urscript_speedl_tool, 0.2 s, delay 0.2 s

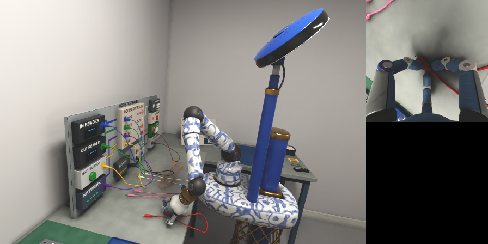R -16 656 783, -43 85 30, 70 53 -48, 23, tips 0 -20 133, 17 10 133, -17 9 132. Base. Camera 663, 2 24 97, 100 -8 0

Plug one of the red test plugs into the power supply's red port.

speedl(in_tool([0.006, 0.006, 0.006, 0.00, 0.00, 0.00]), a=5)
rq_move(228)
set_thumb([0.000, 0.026, 0.000])
set_index([-0.019, -0.009, -0.003])
set_middle([0.021, -0.011, -0.001])
set_base([0.000, 0.000, 0.00])
